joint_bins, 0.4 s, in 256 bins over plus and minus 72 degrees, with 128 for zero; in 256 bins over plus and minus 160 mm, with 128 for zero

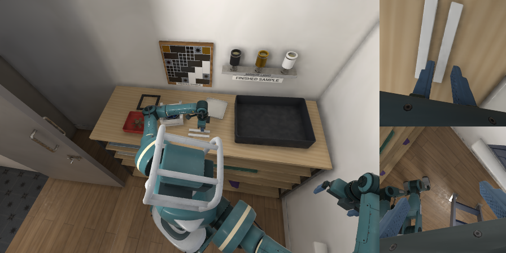R joints -2 115 17 100 118 -99 16, 362 -441 283, 0 0 -100, 0 -100 0, 110. L joints 61 54 -62 112 -104 100 -4, 422 245 47, 0 0 -100, 84 54 0, 27. Torso joints 380. Base. Camera -67 -175 1055, 37 41 -84, 66 -75 -7

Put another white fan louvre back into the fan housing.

128 128 128 128 128 128 128 255 123 128 125 126 122 122 127 62 128 128 128 128
